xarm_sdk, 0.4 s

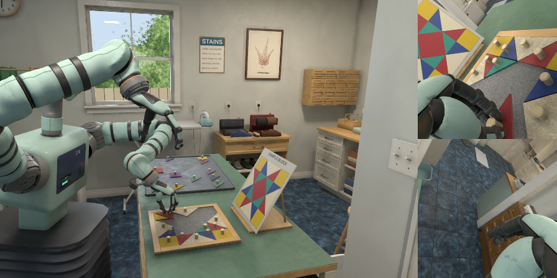R 499 -310 1286, 0 0 -100, 94 -34 0, 81, tips 13 -10 103, 18 89 104, 3 90 105. L 437 18 947, 5 -2 -100, -99 -9 -5, 6, tips 13 -30 104, 21 -47 105, 6 -50 105. Base. Camera 658 -953 1447, -7 97 -23, 100 8 1
right.set_servo_cartesian([498.9, -310.1, 1286.2, 179.9, -0.3, 69.9])
right.set_gripper_position(850)
right.move_thumb(12.6, -10.4, 103.3)
right.move_index(17.8, 89.0, 104.3)
right.move_middle(3.4, 89.6, 105.3)
left.set_servo_cartesian([437.4, 18.1, 946.8, -177.1, -1.3, -84.9])
left.set_gripper_position(61)
left.move_thumb(13.0, -29.7, 104.4)
left.move_index(20.5, -46.6, 105.3)
left.move_middle(5.8, -49.6, 104.8)
base.move(0.0, 0.0, 0.0)

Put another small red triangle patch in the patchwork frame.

right.set_servo_cartesian([499.0, -310.2, 1286.2, 179.9, -0.2, 69.9])
right.move_thumb(12.6, -10.3, 103.3)
left.set_servo_cartesian([439.0, 18.2, 925.5, -176.6, -1.1, -84.9])
left.set_gripper_position(40)
left.move_thumb(13.1, -30.3, 104.0)
left.move_index(20.2, -45.4, 105.0)
left.move_middle(5.8, -49.1, 105.0)
base.move(0.1, 0.0, 0.0)
